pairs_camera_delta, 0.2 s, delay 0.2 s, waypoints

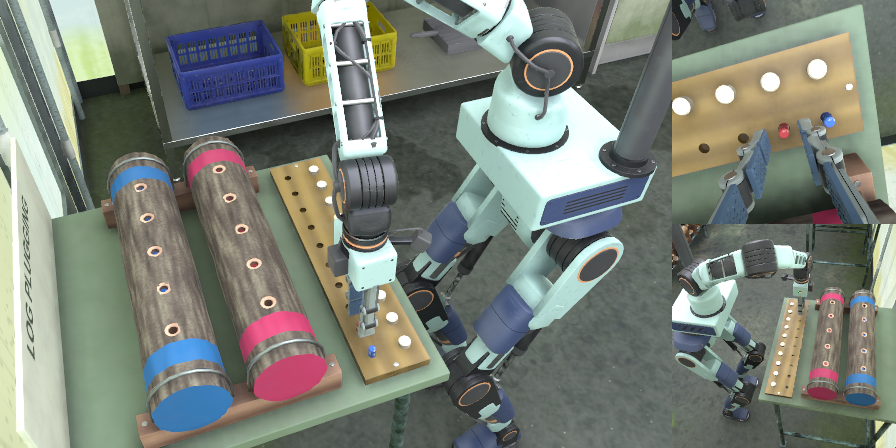R 40 144 1027, 0 70 71, 35 67 -66, 34. Base. Camera 887, 0 -70 -71

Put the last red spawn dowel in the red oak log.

position x=+0 y=+10 z=+10 rotation rx=-0.1 ry=+0.5 rz=+0.1 grip=-26 | base forward=+0 left=+0 turn_left=+0.0
